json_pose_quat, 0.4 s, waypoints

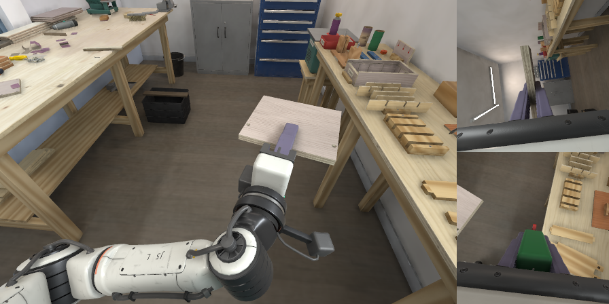R 441 -432 346, 39 0 -92, 0 -100 0, 42. L 486 -119 233, 92 -40 0, 1 0 -100, 12. Base. Head 0 43. Camera 152 0 496, 73 0 -68, 0 -100 0
{"right": {"position": [0.441, -0.432, 0.346], "rotation": [0.001, -0.980, -0.001, -0.201], "gripper": 0.042}, "left": {"position": [0.486, -0.119, 0.233], "rotation": [0.388, -0.385, 0.591, -0.593], "gripper": 0.012}, "base": [0.000, 0.000, 0.000], "head": [0.001, 0.751]}

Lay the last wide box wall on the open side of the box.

{"right": {"position": [0.442, -0.431, 0.347], "rotation": [-0.001, -0.980, -0.001, -0.199], "gripper": 0.032}, "left": {"position": [0.486, -0.118, 0.234], "rotation": [0.389, -0.384, 0.590, -0.594], "gripper": 0.000}, "base": [-0.027, 0.000, -0.001], "head": [0.003, 0.751]}
